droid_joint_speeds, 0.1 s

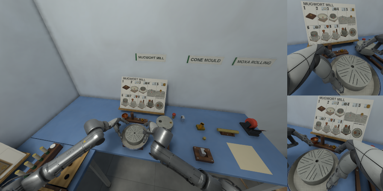R joints 25 18 -57 114 1 -73 82, 534 72 105, 4 48 -88, 100 0 4, 104, tips 9 -11 133, 26 112 135, 6 113 135, -11 43 71. L joints 2 45 -24 124 36 -50 54, 535 222 102, 4 -57 -82, -100 -1 -4, 104, tips 9 10 133, 25 -109 136, 6 -112 135, -11 -43 67. Torso joints 782. Base. Camera 140 16 717, 80 13 -59, 16 -99 0

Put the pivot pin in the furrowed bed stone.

[0.01, 0.00, 0.02, 0.03, 0.02, -0.04, -0.01, 0.00, 0.000, 0.000, 0.000, 0.000, 0.000, 0.000, 0.000, 0.000, 0.000, 0.000, 0.000, 0.000, 0.01, 0.02, 0.02, 0.02, 0.02, -0.02, 0.01, 0.00, 0.000, 0.000, 0.000, 0.000, 0.000, 0.000, 0.000, 0.000, 0.000, 0.000, 0.000, 0.000, 0.000, 0.000, 0.000, 0.00]
